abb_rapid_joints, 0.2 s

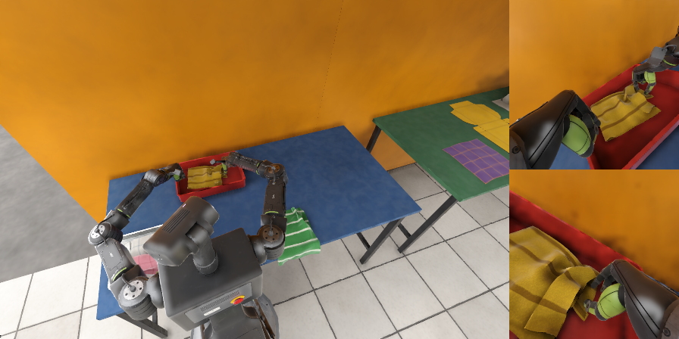R joints 88 34 -107 63 72 -40 54, 684 -237 820, 3 16 -99, 99 -15 1, 13, tips 15 27 124, 15 67 125, 6 44 74, -10 41 66, -21 39 59. L joints 80 24 -77 77 65 -48 40, 635 -3 931, 5 -35 -94, -92 34 -18, 0, tips 21 -44 80, 17 -48 124, 6 -43 75, -10 -41 66, -22 -39 60. Torso joints 353. Base. Camera -284 -29 1909, 62 -26 -74, -40 -92 -2
T_ROB_R: MoveAbsJ [87.6,34.4,-106.6,63.3,72.4,-39.6,54.2], vmax, fine, tool0;
T_ROB_R: g_MoveTo 13.4;
T_ROB_R: Set_thumb [15.0,26.7,124.3];
T_ROB_R: Set_index [15.1,66.6,125.4];
T_ROB_R: Set_middle [6.4,43.7,73.9];
T_ROB_R: Set_ring [-9.6,40.6,65.7];
T_ROB_R: Set_little [-21.2,39.4,59.2];
T_ROB_L: MoveAbsJ [79.6,23.9,-76.7,77.2,65.5,-47.7,40.2], vmax, fine, tool0;
T_ROB_L: g_MoveTo 0.0;
T_ROB_L: Set_thumb [21.3,-43.9,80.3];
T_ROB_L: Set_index [17.2,-47.5,124.4];
T_ROB_L: Set_middle [5.8,-43.2,74.6];
T_ROB_L: Set_ring [-10.4,-40.6,66.0];
T_ROB_L: Set_little [-22.4,-38.7,60.0];
Set_torso [353.2];
Set_base [0.0,0.0,0.0];

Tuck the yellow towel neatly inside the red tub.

T_ROB_R: MoveAbsJ [87.2,34.1,-106.6,62.7,72.5,-39.3,53.8], vmax, fine, tool0;
T_ROB_R: g_MoveTo 13.5;
T_ROB_R: Set_thumb [15.5,26.7,124.4];
T_ROB_R: Set_index [15.0,67.2,125.4];
T_ROB_R: Set_middle [6.3,43.7,73.7];
T_ROB_R: Set_ring [-9.7,40.7,65.7];
T_ROB_R: Set_little [-21.1,39.3,59.9];
T_ROB_L: MoveAbsJ [79.6,23.8,-76.7,77.0,65.5,-47.7,40.1], vmax, fine, tool0;
T_ROB_L: Set_thumb [21.4,-44.4,80.3];
T_ROB_L: Set_index [17.0,-47.4,124.5];
T_ROB_L: Set_middle [5.8,-43.3,75.2];
T_ROB_L: Set_ring [-10.4,-40.6,65.9];
T_ROB_L: Set_little [-22.3,-38.5,60.5];
